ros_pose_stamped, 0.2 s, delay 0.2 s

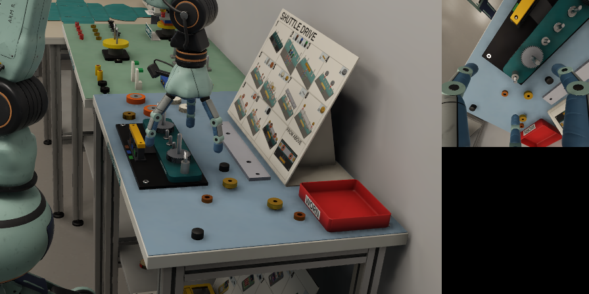R 295 -188 104, 0 0 -100, 99 16 0, 136, tips 0 -77 147, 65 38 147, -65 38 147. Base. Camera -41 -1401 639, 29 87 -40, 95 -29 8
pose: {position: {x: 0.2955, y: -0.1880, z: 0.1037}, orientation: {x: 0.647, y: 0.763, z: -0.001, w: 0.001}}
gripper: {position: 0.1363}
thumb: {thumb_x: 0.0000, thumb_y: -0.0772, thumb_z: 0.1473}
index: {index_x: 0.0655, index_y: 0.0377, index_z: 0.1471}
middle: {middle_x: -0.0655, middle_y: 0.0379, middle_z: 0.1469}
base: {forward: 0.0000, left: 0.0000, turn_left: 0.000}

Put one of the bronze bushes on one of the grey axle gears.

pose: {position: {x: 0.3101, y: -0.2323, z: 0.1246}, orientation: {x: 0.647, y: 0.763, z: 0.001, w: -0.001}}
gripper: {position: 0.1037}
thumb: {thumb_x: 0.0000, thumb_y: -0.0639, thumb_z: 0.1468}
index: {index_x: 0.0494, index_y: 0.0285, index_z: 0.1467}
middle: {middle_x: -0.0485, middle_y: 0.0280, middle_z: 0.1467}
base: {forward: -0.0001, left: 0.0000, turn_left: 0.000}
